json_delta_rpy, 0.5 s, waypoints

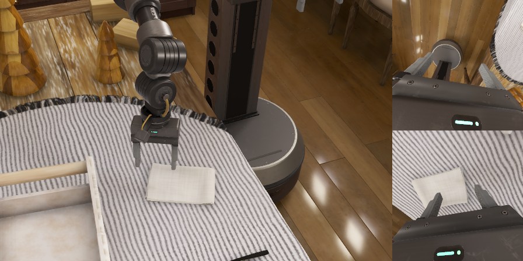R 591 -601 88, 14 -7 -99, -47 -88 -1, 77. L 448 -89 352, 0 0 -100, 0 -100 0, 110. Camera 1446 -900 1037, -66 31 -68, 40 92 3

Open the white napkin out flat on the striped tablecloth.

{"right": {"position": {"x": 0.7, "y": 0.0, "z": -78.0}, "rotation": {"roll": -0.6, "pitch": -0.7, "yaw": 0.7}, "grip": 0.38}, "left": {"position": {"x": 0.2, "y": -0.2, "z": -0.2}}}
